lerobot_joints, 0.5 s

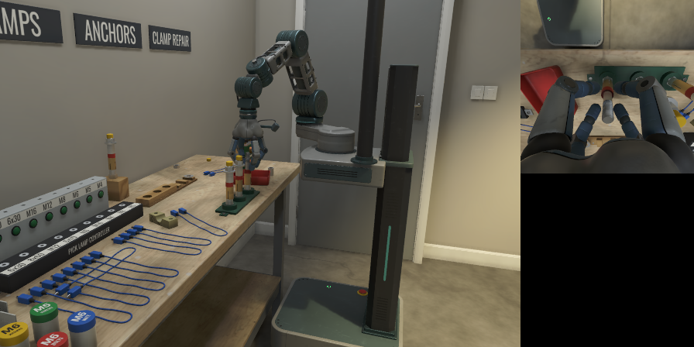R joints 38 -108 24 104 0 52 24, 324 262 113, 0 0 -100, 69 72 0, 40, tips 0 -30 157, 30 0 157, 0 30 157, -30 0 157. Torso joints 587. Base. Camera -161 1585 452, 30 -92 -26, -95 -32 1
{"j1.pos": 38.2, "j2.pos": -108.2, "j3.pos": 24.3, "j4.pos": 103.8, "j5.pos": 0.2, "j6.pos": 51.8, "j7.pos": 23.7, "grip.pos": 25, "thumb_x.pos": 0.0, "thumb_y.pos": -29.6, "thumb_z.pos": 157.1, "index_x.pos": 29.6, "index_y.pos": 0.0, "index_z.pos": 157.3, "middle_x.pos": 0.0, "middle_y.pos": 29.6, "middle_z.pos": 157.3, "ring_x.pos": -29.9, "ring_y.pos": 0.0, "ring_z.pos": 157.3, "t1.pos": 587.2, "forward.pos": 0.0, "left.pos": 0.0, "turn_left.pos": 0.0}

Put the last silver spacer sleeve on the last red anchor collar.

{"j1.pos": 40.3, "j2.pos": -107.6, "j3.pos": 10.8, "j4.pos": 105.2, "j5.pos": 0.2, "j6.pos": 63.7, "j7.pos": 21.4, "grip.pos": 25, "thumb_x.pos": 0.0, "thumb_y.pos": -30.3, "thumb_z.pos": 156.8, "index_x.pos": 30.4, "index_y.pos": 0.0, "index_z.pos": 157.1, "middle_x.pos": 0.0, "middle_y.pos": 30.6, "middle_z.pos": 157.4, "ring_x.pos": -30.9, "ring_y.pos": 0.0, "ring_z.pos": 157.3, "t1.pos": 587.1, "forward.pos": 0.2, "left.pos": 0.0, "turn_left.pos": 0.0}
